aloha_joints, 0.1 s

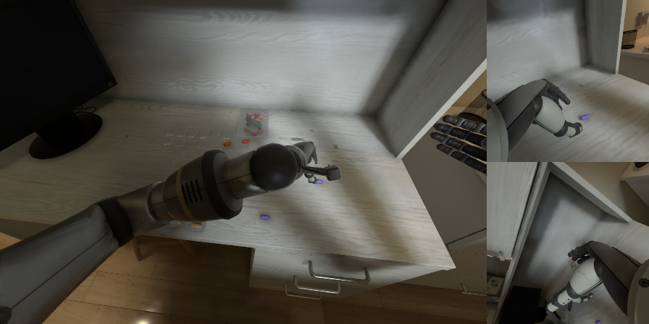R joints 10 38 40 138 -86 56 -94, 524 -264 1050, 31 94 11, 88 -25 -40, 81, tips 13 -10 103, 18 89 104, 3 90 105, -11 90 102, -24 88 86. L joints 69 16 -64 117 13 -74 80, 593 -125 854, 7 -51 -86, -99 9 -14, 25, tips 13 -13 105, 13 -65 105, 5 -37 63, -8 -33 56, -18 -32 50. Torso joints 146. Camera 292 8 1231, 63 7 -77, 11 -99 0
[1.202, 0.286, -1.112, 2.043, 0.219, -1.299, 1.388, 0.32, 0.013, -0.013, 0.105, 0.013, -0.065, 0.105, 0.005, -0.037, 0.063, -0.008, -0.033, 0.056, -0.018, -0.032, 0.050, 0.170, 0.668, 0.704, 2.409, -1.506, 0.971, -1.635, 1.00, 0.013, -0.010, 0.103, 0.018, 0.089, 0.104, 0.003, 0.090, 0.105, -0.011, 0.090, 0.102, -0.024, 0.088, 0.086, 0.146]

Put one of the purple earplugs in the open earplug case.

[1.176, 0.244, -1.136, 1.964, 0.169, -1.245, 1.390, 0.19, 0.013, -0.021, 0.105, 0.013, -0.060, 0.105, 0.005, -0.036, 0.063, -0.009, -0.033, 0.056, -0.018, -0.032, 0.050, 0.170, 0.668, 0.704, 2.409, -1.505, 0.971, -1.636, 1.00, 0.013, -0.010, 0.103, 0.018, 0.089, 0.104, 0.003, 0.090, 0.105, -0.011, 0.090, 0.102, -0.024, 0.088, 0.086, 0.146]
